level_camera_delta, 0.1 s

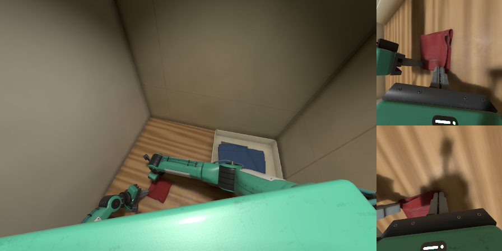R -188 890 297, -14 99 0, 49 7 87, 2. L -240 871 200, 51 76 41, -38 62 -68, 2. Base. Head -9 52. Camera 906, 0 79 62, 100 0 0

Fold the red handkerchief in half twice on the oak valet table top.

R500501500500500500504 L500500500499500500502 B500500500 E501501
